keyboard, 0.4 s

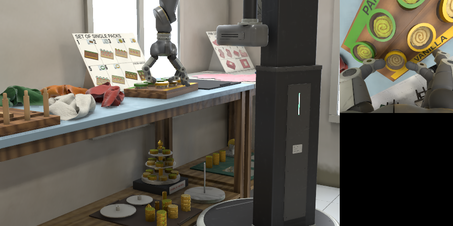R -33 215 2017, -4 100 -1, 97 4 24, 49, tips 0 -39 161, 30 100 173, 0 33 160, -30 100 173. Base. Camera 277, 0 17 99, 100 1 0

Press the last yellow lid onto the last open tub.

> f2 z3 thumb 0 -3 3 index 0 2 -1 middle 0 6 3 ring 0 1 -1
